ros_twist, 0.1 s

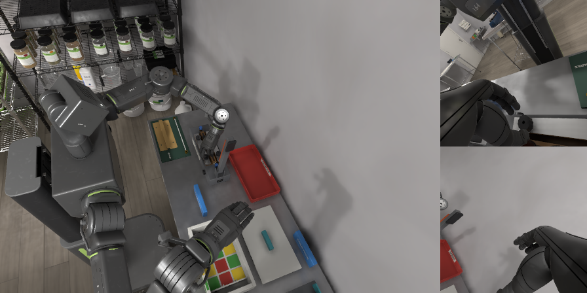R 380 -370 1343, 44 23 -87, 76 41 50, 81, tips 13 -10 103, 18 89 104, 3 90 105, -11 90 102, -24 88 86. L 491 96 964, 0 0 -100, 80 59 0, 31, tips 13 -18 104, 20 -61 106, 5 -61 105, -8 -34 56, -17 -32 50. Base. Camera 232 -575 1978, 26 54 -80, 93 -35 7

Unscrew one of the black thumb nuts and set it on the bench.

right_twist: {linear: {x: 0.000, y: 0.000, z: 0.000}, angular: {x: 0.00, y: 0.00, z: 0.00}}
right_gripper: {position: 0.081}
right_thumb: {thumb_x: 0.000, thumb_y: 0.000, thumb_z: 0.000}
right_index: {index_x: 0.000, index_y: 0.000, index_z: 0.000}
right_middle: {middle_x: 0.000, middle_y: 0.000, middle_z: 0.000}
right_ring: {ring_x: 0.000, ring_y: 0.000, ring_z: 0.000}
right_little: {little_x: 0.000, little_y: 0.000, little_z: 0.000}
left_twist: {linear: {x: -0.004, y: -0.017, z: -0.080}, angular: {x: 0.00, y: 0.00, z: 0.00}}
left_gripper: {position: 0.031}
left_thumb: {thumb_x: 0.000, thumb_y: 0.000, thumb_z: 0.000}
left_index: {index_x: 0.000, index_y: 0.000, index_z: 0.000}
left_middle: {middle_x: 0.000, middle_y: 0.000, middle_z: 0.000}
left_ring: {ring_x: 0.000, ring_y: 0.000, ring_z: 0.000}
left_little: {little_x: 0.000, little_y: 0.000, little_z: 0.000}
cmd_vel: {linear: {x: 0.000, y: 0.000}, angular: {z: 0.00}}
